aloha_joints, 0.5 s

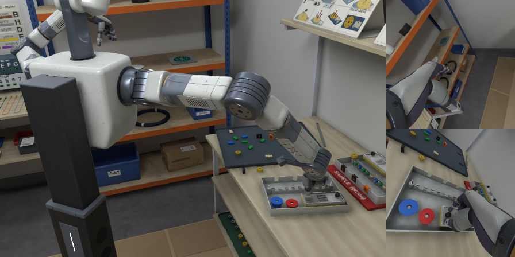R joints 58 108 -114 78 4 31 76, 234 -699 55, 0 0 -100, 100 7 0, 10, tips 15 30 124, 16 65 125, 7 45 63, -10 43 56, -22 42 51. L joints 95 57 -59 103 75 -98 40, 551 297 464, 0 0 -100, -100 0 0, 96, tips 15 12 123, 21 -106 124, 4 -106 125, -13 -107 122, -28 -104 102. Torso joints 766. Base. Camera -817 -796 814, 81 40 -44, 41 -91 -6
[1.667, 1.003, -1.021, 1.804, 1.309, -1.704, 0.704, 1.00, 0.015, 0.012, 0.123, 0.021, -0.106, 0.124, 0.004, -0.106, 0.125, -0.013, -0.107, 0.122, -0.028, -0.104, 0.102, 1.013, 1.879, -1.995, 1.359, 0.062, 0.547, 1.334, 0.10, 0.015, 0.030, 0.124, 0.016, 0.065, 0.125, 0.007, 0.045, 0.063, -0.010, 0.043, 0.056, -0.022, 0.042, 0.051, 0.766, 0.000, 0.000, 0.000]

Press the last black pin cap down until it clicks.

[1.667, 1.004, -1.021, 1.804, 1.309, -1.704, 0.704, 1.00, 0.015, 0.012, 0.123, 0.021, -0.106, 0.124, 0.004, -0.106, 0.125, -0.013, -0.107, 0.122, -0.028, -0.104, 0.102, 0.979, 1.904, -1.948, 1.380, 0.035, 0.552, 1.363, 0.12, 0.015, 0.027, 0.124, 0.015, 0.066, 0.125, 0.007, 0.042, 0.072, -0.010, 0.041, 0.064, -0.021, 0.039, 0.057, 0.766, 0.000, 0.000, 0.000]
